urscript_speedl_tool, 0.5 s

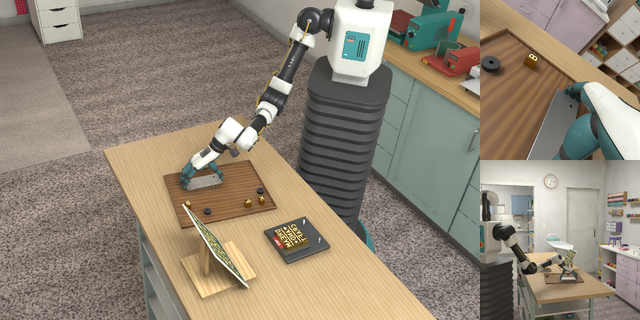R -83 1187 1396, 1 100 -4, -94 -1 -35, 96, tips 15 -23 117, 21 116 119, 4 116 120, -12 117 116, -28 106 100. Base. Camera 1204, 3 61 79, 100 -4 0

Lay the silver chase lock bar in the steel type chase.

speedl(in_tool([0.000, 0.000, -0.030, 0.00, 0.00, 0.00]), a=5)
rq_move(0)
set_thumb([0.000, -0.002, 0.000])
set_index([0.000, 0.000, 0.000])
set_middle([0.000, 0.000, 0.000])
set_ring([0.000, 0.000, 0.000])
set_little([0.000, 0.000, 0.000])
set_base([0.000, 0.000, 0.000])
